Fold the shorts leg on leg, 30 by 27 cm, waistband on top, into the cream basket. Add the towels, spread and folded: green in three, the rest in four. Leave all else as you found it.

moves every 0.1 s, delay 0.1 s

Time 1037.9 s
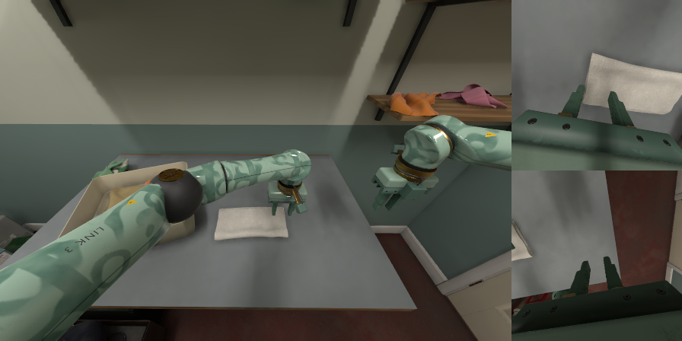C541 R590602325500600500600500500026e629533266 L524628340494600503400494499044e466561300 E500540

L503523501
L501522501
L500518501
L501512500
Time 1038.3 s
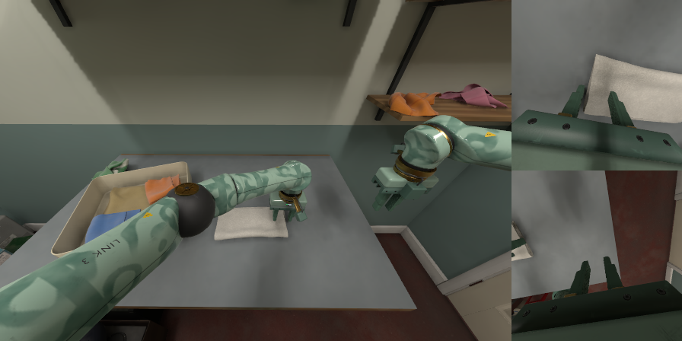C541 R590602325500600500600500500026e629533266 L525638340493600503400493500044e472567297 E500540

hold
L500501499
hold
hold
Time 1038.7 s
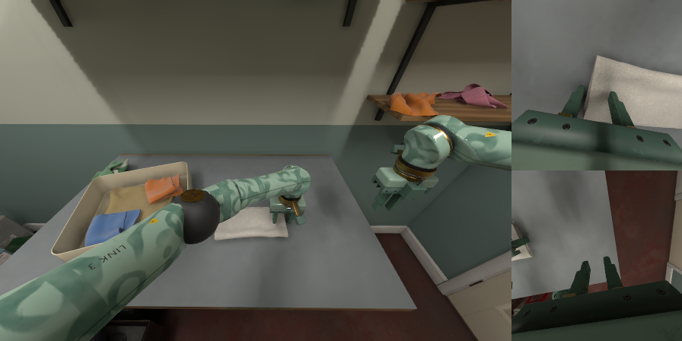C541 R590602325500600500600500500026e629533266 L525641340493600504400493500044e473568295 E500540

hold
hold
L500501500
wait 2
L499501500
L496502500
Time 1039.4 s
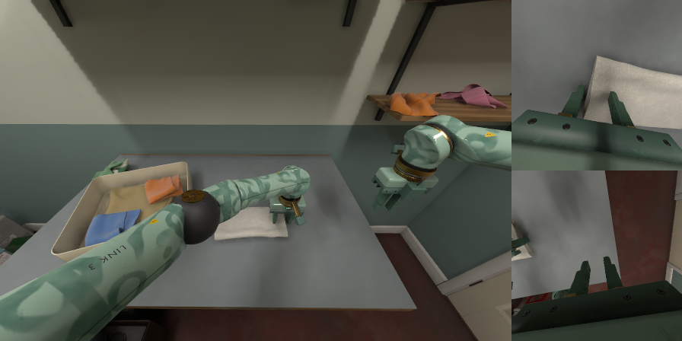C541 R590602325500600500600500500026e629533266 L525642341493600504400493500044e474568295 E500540

L493501500
L491501500
L490502500
hold
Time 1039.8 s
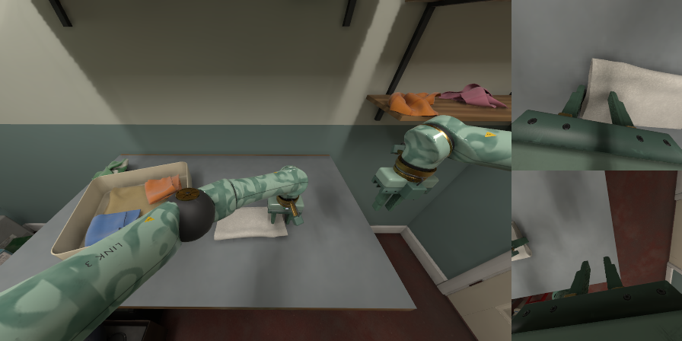C541 R590602325500600500600500500026e629533266 L523642340493600504400493500044e470569297 E500540

L496501500
hold
hold
hold
